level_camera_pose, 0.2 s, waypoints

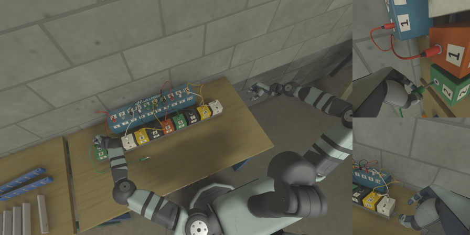R 343 849 560, -56 82 -15, -25 1 97, 16, tips 13 20 104, 12 59 105, 6 37 63, -8 34 55. L -518 982 344, -72 62 -31, 37 -3 -93, 4, tips 14 -27 105, 13 -49 105, 6 -38 54, -8 -36 48. Base. Camera 1915, -6 89 46, 100 6 0
R586712390444582485475501597016t500500500i500500500m500500500r500500500 L371745336428562469537497407004t500500500i500500500m500500500r500500500 B500500500

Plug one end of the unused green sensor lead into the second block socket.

L370746336427560467537494407000t500494498i501505499
